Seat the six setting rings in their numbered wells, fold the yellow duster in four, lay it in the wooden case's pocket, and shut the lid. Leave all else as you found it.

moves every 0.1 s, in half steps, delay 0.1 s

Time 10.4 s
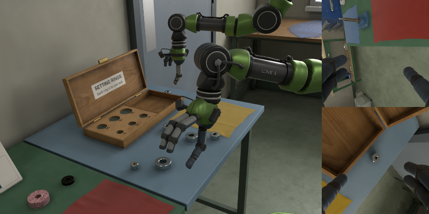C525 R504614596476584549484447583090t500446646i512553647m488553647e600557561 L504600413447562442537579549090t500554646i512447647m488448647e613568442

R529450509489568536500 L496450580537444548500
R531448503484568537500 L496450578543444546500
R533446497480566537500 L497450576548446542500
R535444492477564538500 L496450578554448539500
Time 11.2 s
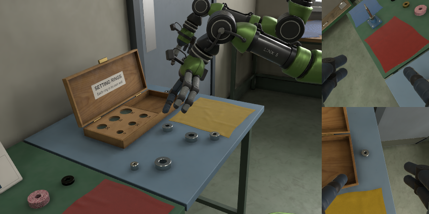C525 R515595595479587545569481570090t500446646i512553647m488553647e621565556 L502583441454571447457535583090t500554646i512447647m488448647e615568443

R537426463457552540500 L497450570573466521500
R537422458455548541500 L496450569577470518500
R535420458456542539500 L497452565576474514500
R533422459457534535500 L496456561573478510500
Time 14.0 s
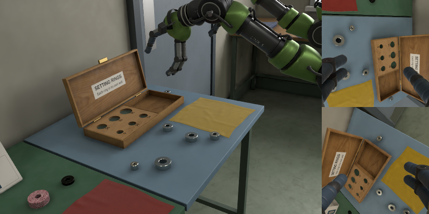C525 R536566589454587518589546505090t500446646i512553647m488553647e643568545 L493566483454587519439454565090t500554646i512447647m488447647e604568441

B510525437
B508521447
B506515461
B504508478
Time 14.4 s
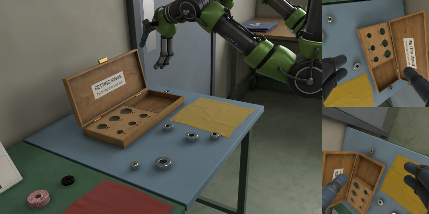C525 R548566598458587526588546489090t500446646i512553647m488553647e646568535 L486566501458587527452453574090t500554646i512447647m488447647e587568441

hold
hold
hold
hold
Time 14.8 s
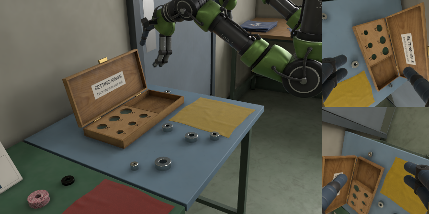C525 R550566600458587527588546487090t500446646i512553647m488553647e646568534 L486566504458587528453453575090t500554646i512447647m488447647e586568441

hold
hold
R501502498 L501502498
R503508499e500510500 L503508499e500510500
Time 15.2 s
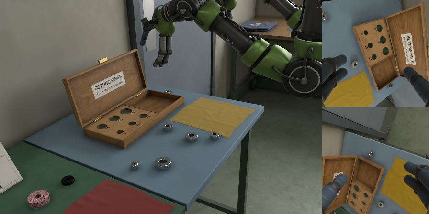C525 R550566600458587527588546488090t500446646i512553647m488553647e646568534 L486566503458587528453453575090t500554646i512447647m488447647e586568442

R504520500e500522500 L504520500e500522500
R503532499e497536501 L503532499e497536501
R503544499e499544502 L503544499e499544502
R501554498e503550499 L501554498e503550499
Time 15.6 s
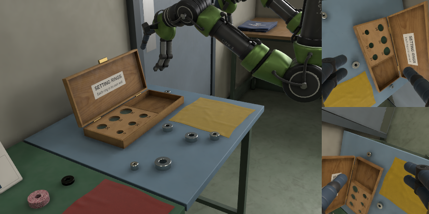C525 R550570600458587527588546488090t500446646i512553647m488553647e647571534 L487570503458587528453453575090t500554646i512447647m488447647e586571441

R501562498e503552497 L501562498e505552498
R503558499e503552499 L503558499e503552499
R503556499e501552498 L503554499e503552499
R503548499e499550502 L503546499e497550501
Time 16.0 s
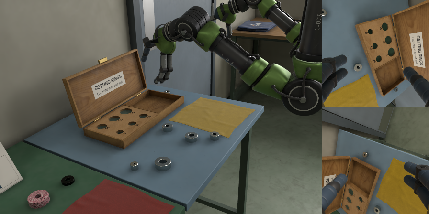C525 R550582599458587527588546488090t500446646i512553647m488553647e647582533 L486582503458587528453453575090t500554646i512447647m488447647e587582441

R503548499e499550502 L503548499e497550501
R503548499e499550502 L501548498e497550501
R500548500e497550501 L501548498e497550501
R500548500e499550502 L501548498e497550501
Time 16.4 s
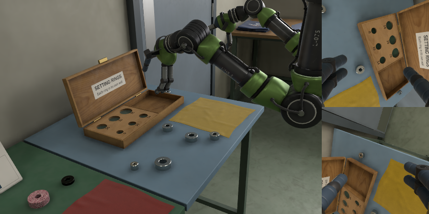C525 R550591600458587527588546488090t500446646i512553647m488553647e647591533 L486591503458587528453453575090t500554646i512447647m488447647e587591441

R501548498e499550502 L503550499e500550500
R503548499e500550500 L502548501e497550501
R503548499e500550500 L502548501e497550501
R503548499e499550502 L503546499e497550501
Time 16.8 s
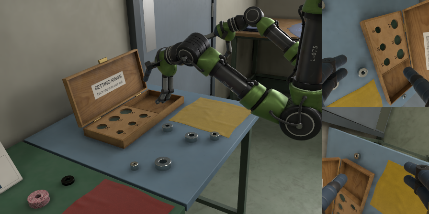C525 R550599600458587527588546488090t500446646i512553647m488553647e647598533 L486599503458587528453453575090t500554646i512447647m488447647e587598441

R503550499e500550500 L503550499e500550500
R503548499e499550502 L503548499e500550500
R503548499e499550502 L501550498e500550500
R501548498e497550501 L501548498e497550501
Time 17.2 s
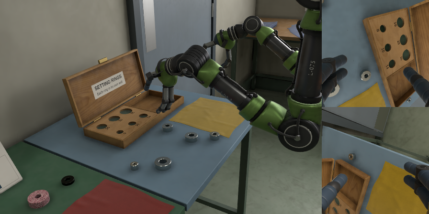C525 R550609600458587527588546488090t500446646i512553647m488553647e647609533 L487609503458587528453453575090t500554646i512447647m488447647e587609441

R501548498e497550501 L501548498e497550501
R501544498e497550503 L503544499e497550503
R502536501e493550506 L503536499e492550504
R502522501e493536506 L503522499e492536504
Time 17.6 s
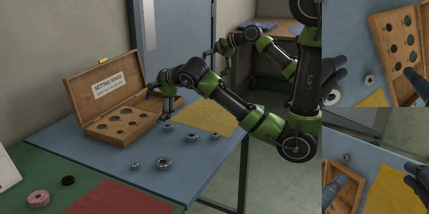C525 R550617599458587527588546488090t500446646i512553647m488553647e647618534 L486617503458587528453453575090t500554646i512447647m488447647e586618441

R503510499
hold
L503502499
hold
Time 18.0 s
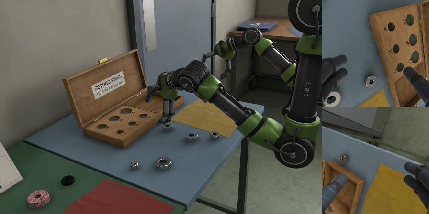C525 R550618599458587527588546488090t500446646i512553647m488553647e646620534 L487618503458587528453453575090t500554646i512447647m488447647e586620441

hold
L500500500
R497502501t500505500i500495500m500495500 L499500497t500496500i500504500m500504500
R483504504498498495500t500512500i500488500m500488500 L494502487497502497500t500489500i500511500m500511500
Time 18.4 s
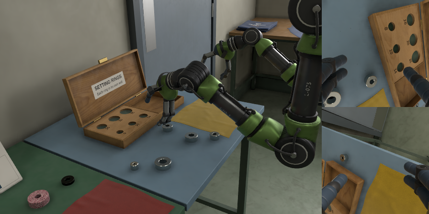C525 R550618599458587527588546488090t500446646i512553647m488553647e646620534 L486619503458587528453453575089t500554646i512448647m488448647e586620441

R462508509495496490500i500488500m500488500 L489508472493504491500t500489500i500511500m500511500
R434514518491492484500t500512500i500488500m500488500 L479514454489508485500t500489500i500512500m500512500
R410522524489488477500t500512500i500488500m500488500 L468520437484510481500t500489500i500512500m500512500
R391526528486486474500t500512500i500488500m500488500 L462526424481514478500t500488500i500512500m500512500
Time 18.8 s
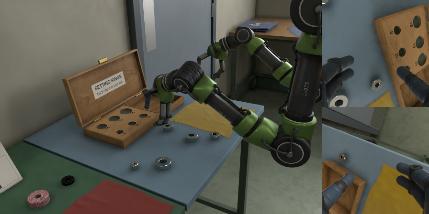C525 R542621602464590522591540489063t500459646i512540647m488540647e640620539 L484621498465590525453460579065t500542646i512460647m488460647e583620443

R382526528485486471500t500504500i500497500m500497500 L459526416478514474500t500488500i500512500m500512500
R380526530485486471500t500513497i500490498m500490498 L458528412478514473500t500496499i500503499m500503499
R380524530486486469500t500504499i500497499m500497499 L459526410476514472500t500486496i500511497m500511497
R380526530485486471500t500513497i500489498m500489498 L458528412476516472500t500495499i500504499m500504499
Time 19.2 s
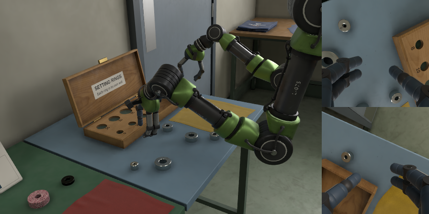C525 R518627608482598510598519495038t500473644i512528646m488528646e612610557 L476627481483598513456480587040t500529645i512472646m488472646e567618445

R384530531487486472500t500498501i500501501m500501501 L461532417478514474500t500486496i500510498m500510498
R396542527488488476500t500496501i500501501m500501501 L465544427481512478500t500502501i500498501m500498501
R419552521490490481500t500494502 L474556443485510484500t500505502
R453556512495494490500 L486554465491506490500i500496502m500496502
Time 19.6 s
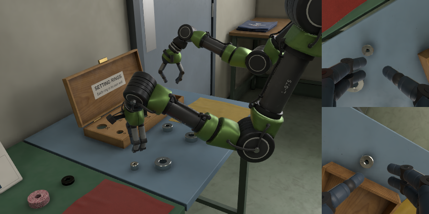C525 R499634613498600501600502502039t500471645i512528646m488528646e591594568 L469635467498600502462497592031t500523644i512476646m488476646e556615443

R481548506 L496544483495502496500
R497532501 L501526496
R503514499499500502500
hold
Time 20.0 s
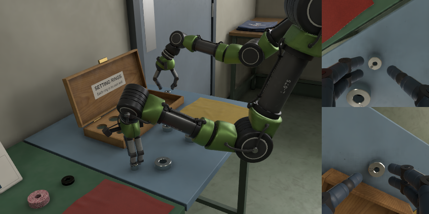C525 R497641613500600500600500503040t500471646i512528646m488528646e588591569 L468641465500600500462500593036t500527646i512474647m488474647e556615443

R502500501500500500500
hold
hold
hold
hold
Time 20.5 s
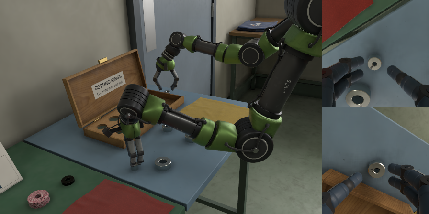C525 R497641613500600500600500503040t500471646i512528646m488528646e588591569 L468641465500600500462500593036t500527646i512474647m488474647e556615443

R504498501 L502496501
hold
hold
L504498501
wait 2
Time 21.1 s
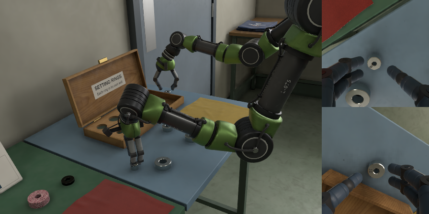C525 R497641614500600500600500503040t500471646i512528646m488528646e588591569 L468641466500600500462500593036t500527646i512474647m488474647e556615443

hold
R503508499
R503520499
R503530499
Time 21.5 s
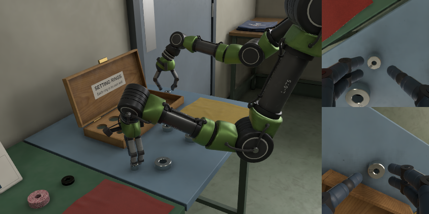C525 R497642614500600500600500503040t500471646i512528646m488528646e589591569 L469641466500600500462500593036t500527646i512474647m488474647e556615443

R503530499
R503520499
hold
hold
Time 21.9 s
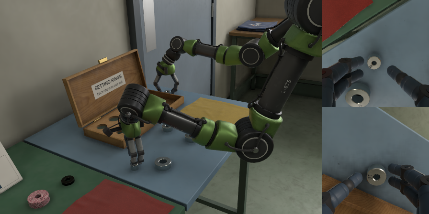C525 R497647613500600500600500503040t500471646i512528646m488528646e589591569 L469641466500600500462500593036t500527646i512474647m488474647e556615443

hold
Rt500504500i500496500m500496500
Rt500505500
Rt500505500i500495500m500495500
Rt500505500i500496500m500496500
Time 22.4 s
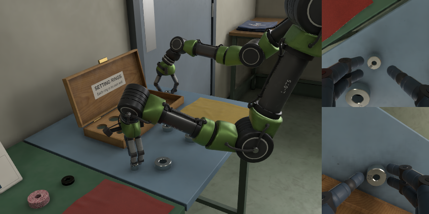C525 R497647613500600500600500503032t500475646i512524646m488524646e589591569 L469641466500600500462500593036t500527646i512474647m488474647e556615443

Rt500505500i500496500m500496500
Rt500505500i500496500m500496500
Rt500505500i500496500m500496500
Rt500500499i500501500m500496500
Rt500503499i500498500m500499500
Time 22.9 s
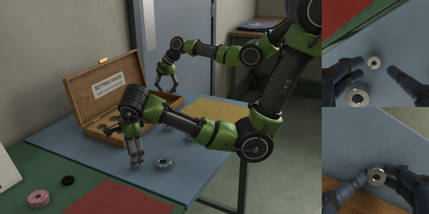C525 R497647613500600500600500503024t500479646i512521647m488520647e589591569 L469641466500600500462500593036t500527646i512474647m488474647e556615443

Rt500508497i500494498m500495498
Rt500513495i500491497m500492497
Rt500510497i500493498m500494498
R503494499m500493498
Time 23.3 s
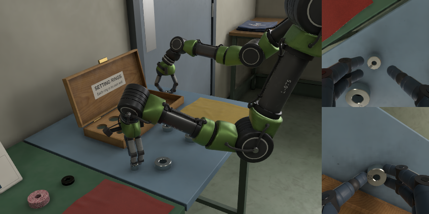C525 R497647613500600500600500503022t500481645i512520646m488520646e589591569 L469641466500600500462500593036t500527646i512474647m488474647e556615443

R503480499i500493498
R504460500t500509497
R506436500i500492498
R508424495t500510497
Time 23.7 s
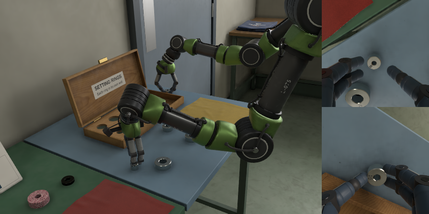C525 R497643613500600500600500503022t500481645i512520646m488520646e589591569 L468641466500600500462500593036t500527646i512474647m488474647e556615443

R513434466500498500500t500511496i500491497m500491497
R512456434500494500500t500512496i500490497m500490497
R494480404500492500500
R469492388500490500500
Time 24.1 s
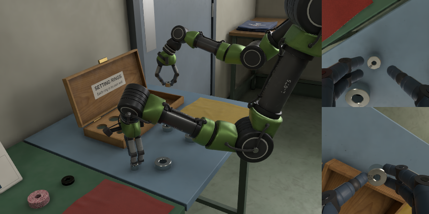C525 R498633608500600500600500505022t500481645i512520647m488520646e590594566 L469641466500600500462500593036t500527646i512474647m488474647e556615443

R451498381500490500500
R445498379498488499500
R445498379498488499500
R447498380500488500500
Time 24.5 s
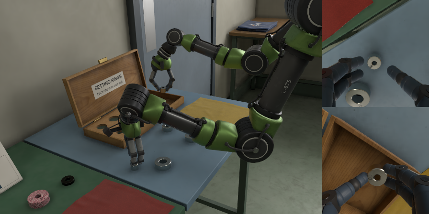C525 R490632585500600500599500512022t500481645i512520647m488520646e586594556 L468641466500600500462500593036t500527646i512474647m488474647e556615443

R445498379500490500500
R444496381500490500500
R446496382500490500500
R446496382499488502500
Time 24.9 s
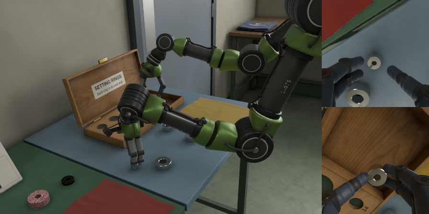C525 R479632564501600500598499518022t500481645i512520647m488520646e579590547 L468641466500600500462500593036t500527646i512474647m488474647e556615443

R447498380499488502500 L502498501
R447498380499490502500
R448498382499490502500
R453498393499490502500
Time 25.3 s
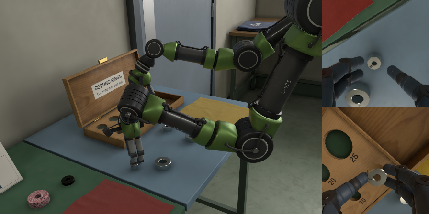C525 R470632545501600500597499524022t500481645i512520647m488520646e573584541 L468641466500600500462500593036t500527646i512474647m488474647e556615443

R463506416
R477514442
R490514470
hold
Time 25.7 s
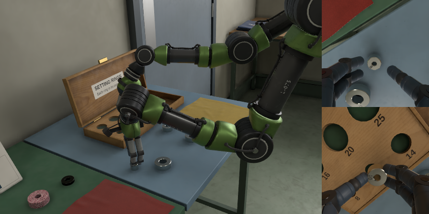C525 R462634528500600500596500529022t500481645i512520647m488520646e565573533 L468641466500600500462500593036t500527646i512474647m488474647e556615443

hold
hold
hold
R502502501
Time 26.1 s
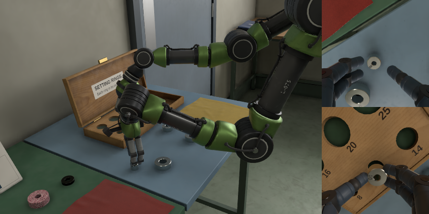C525 R461635527500600500596500529022t500481645i512520647m488520646e565573533 L468641466500600500462500593036t500527646i512474647m488474647e556615443

R501508503
R501512503
R504512501
R504512501
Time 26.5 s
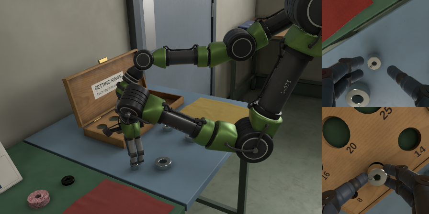C525 R461637528500600500596500529022t500481645i512520647m488520646e564571533 L468641466500600500462500593036t500527646i512474647m488474647e556615443

R504512500
hold
R504502500
hold
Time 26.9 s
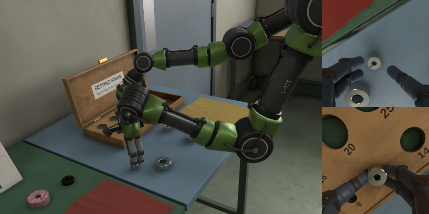C525 R461639528500600500596500529021t500481645i512520647m488520646e564571533 L468641466500600500462500593036t500527646i512474647m488474647e556615443

hold
Rt500505498i500495498m500495498
Rt500501500i500499500m500499500
Rt500499500i500502500m500502500
Rt500497500i500503500m500503500
Rt500496500i500504500m500504500
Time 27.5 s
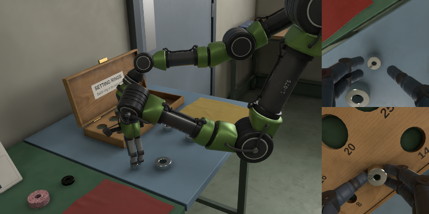C525 R461639528500600500596500529024t500480645i512521647m488521647e564571533 L468641466500600500462500593036t500527646i512474647m488474647e556615443

Rt500491500i500507500m500507500
Rt500491500i500507500m500508500
Rt500493500
hold
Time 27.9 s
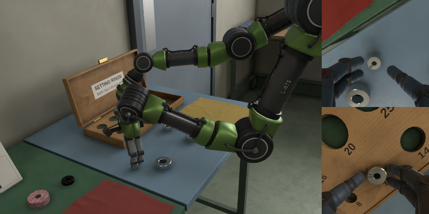C525 R461639528500600500596500529038t500472645i512528647m488527647e564571533 L468641466500600500462500593036t500527646i512474647m488474647e556615443

hold
R506488502500498500500
R507472503
R522460504500498500500
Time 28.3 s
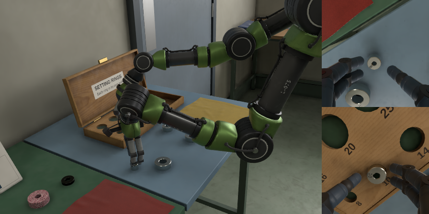C525 R461638528500600500596500529044t500469645i512530647m488531647e564571533 L468641466500600500462500593036t500527646i512474647m488474647e556615443

R550458508500494500500
R580466515500492500500
R606478520500488500500
R621490524500486500500
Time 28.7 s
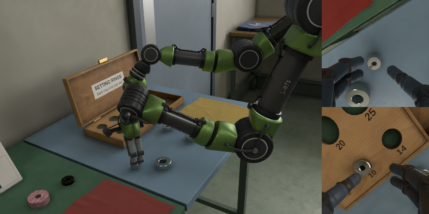C525 R470632529499600500595501532044t500469645i512530647m488531647e572583534 L468641466500600500462500593036t500527646i512474647m488474647e556615443

R629498525501484498500
R631500526499484497500
R631500526499484497500
R631500526499484497500
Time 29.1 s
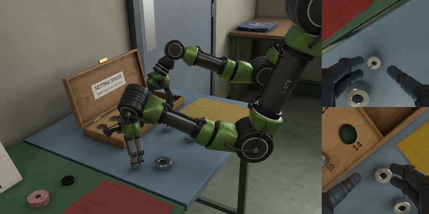C525 R492631533499600500591501541044t500469645i512530647m488531647e589600536 L468641466500600500462500593036t500527646i512474647m488474647e556615443

R629500525501484498500
R629500525501484498500
R629500525501484498500
R631500526499484497500
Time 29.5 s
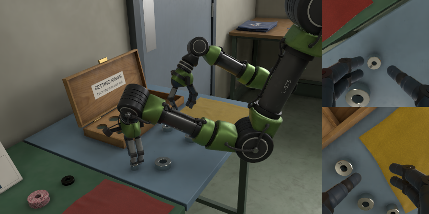C525 R515631538499600500587501550044t500469645i512530647m488531647e607611538 L468641466500600500462500593036t500527646i512474647m488474647e556615443

R631500526499484497500
R629500525499484497500
R629502525501484498500
R628502524501484498500 L502502501
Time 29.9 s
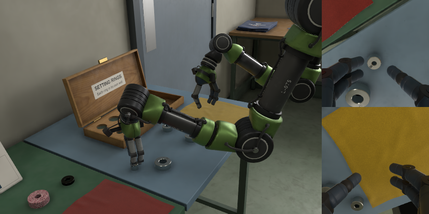C525 R541631543499600500581501559044t500469645i512530647m488531647e629619537 L468641466500600500462500593036t500527646i512474647m488474647e556615443

R624500523501484498500 L502512501
R614500521499486497500 L503522499
R592500517499490497500 L503530499
R563502513501492498500 L503528499
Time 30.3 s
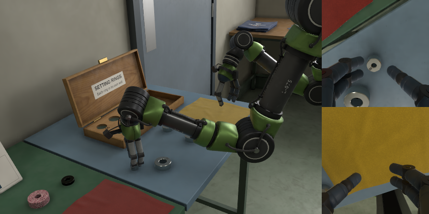C525 R559631546499600500576501565044t500469645i512530647m488531647e641620535 L468643466500600500462500593036t500527646i512474647m488474647e556615443

R534500506501496498500 L503520499
hold
hold
L502498501
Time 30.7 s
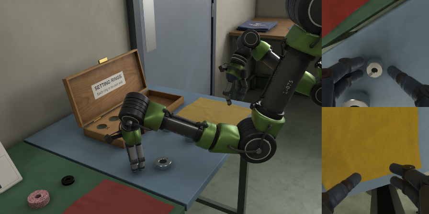C525 R565631547500600500574500567044t500469645i512530647m488531647e647620533 L468647465500600500462500593036t500527646i512474647m488474647e558616443

hold
Lt500495500i500506500m500506500
hold
Lt500495500
Lt500495500i500506500m500506500
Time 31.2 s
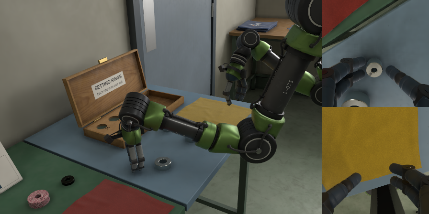C525 R565631547500600500574500567044t500469645i512530647m488531647e647620533 L469647466500600500462500593029t500524646i512478647m488478647e558616443

Lt500495500i500506500m500506500
Lt500495500i500506500m500506500
Lt500497500i500501500m500506500
Lt500498499i500502499m500502499
